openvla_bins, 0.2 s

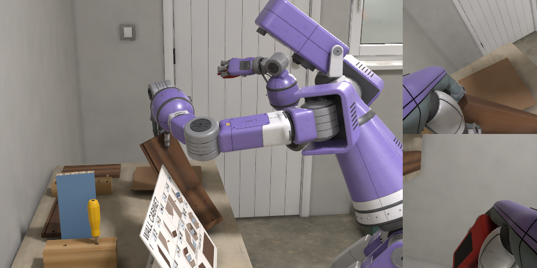R 106 -229 2105, -32 6 94, -95 -7 -32, 35, tips 3 22 122, 21 69 125, 5 75 126, -14 65 122. L -117 26 1841, 6 95 30, 21 28 -94, 11, tips 15 -34 125, 21 -60 125, 4 -59 125, -12 -59 121. Base. Camera 791, -1 -96 -29

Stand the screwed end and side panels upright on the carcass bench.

128 128 128 128 128 128 53 128 128 128 128 128 128 128 128 128 128 128 128 151 126 132 126 125 137 0 128 128 128 128 128 128 128 128 128 128 128 128 128 128 128
